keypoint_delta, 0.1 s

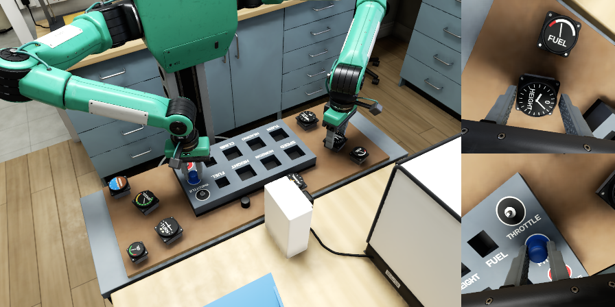R -159 739 653, 0 100 0, -100 0 -2, 26. L 261 760 792, 0 100 0, -67 0 -74, 61. Base. Camera 810, -5 71 70, 100 7 0

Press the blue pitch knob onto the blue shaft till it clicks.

R500498500540499501460499500 L500501500527500530474500471 B500500500
